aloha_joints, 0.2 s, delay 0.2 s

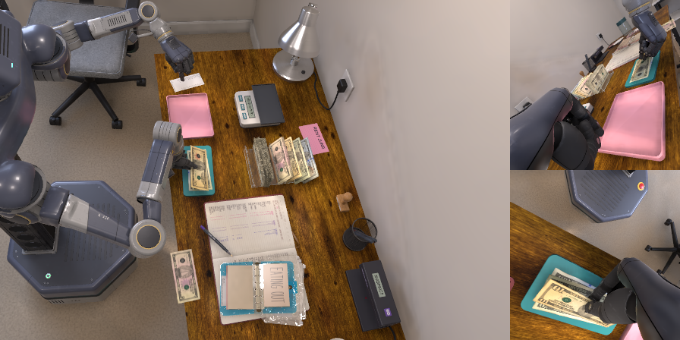R joints 13 74 -82 91 66 -88 -100, 487 11 43, 73 5 -68, -68 16 -72, 0, tips 15 41 125, 16 52 126, 7 44 69, -10 41 62, -22 40 56. L joints 88 59 -71 88 112 -74 -62, 461 341 96, 26 -34 -91, -57 71 -43, 0, tips 21 -44 80, 17 -48 125, 6 -43 75, -10 -41 66, -22 -39 60. Torso joints 437. Base. Camera 447 -671 1317, 17 46 -87, 99 -9 14
[1.544, 1.036, -1.240, 1.534, 1.953, -1.289, -1.084, 0.00, 0.021, -0.044, 0.080, 0.017, -0.048, 0.125, 0.006, -0.043, 0.075, -0.010, -0.041, 0.066, -0.022, -0.039, 0.060, 0.232, 1.295, -1.431, 1.584, 1.159, -1.530, -1.747, 0.00, 0.015, 0.041, 0.125, 0.016, 0.052, 0.126, 0.007, 0.044, 0.069, -0.010, 0.041, 0.062, -0.022, 0.040, 0.056, 0.437, 0.000, 0.000, 0.000]

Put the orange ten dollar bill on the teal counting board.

[1.544, 1.036, -1.240, 1.534, 1.953, -1.289, -1.084, 0.00, 0.022, -0.044, 0.080, 0.017, -0.048, 0.125, 0.006, -0.043, 0.074, -0.010, -0.041, 0.067, -0.022, -0.039, 0.060, 0.228, 1.312, -1.412, 1.562, 1.176, -1.541, -1.769, 0.00, 0.015, 0.037, 0.124, 0.015, 0.057, 0.125, 0.007, 0.043, 0.073, -0.010, 0.040, 0.064, -0.021, 0.039, 0.058, 0.437, 0.000, 0.000, 0.000]
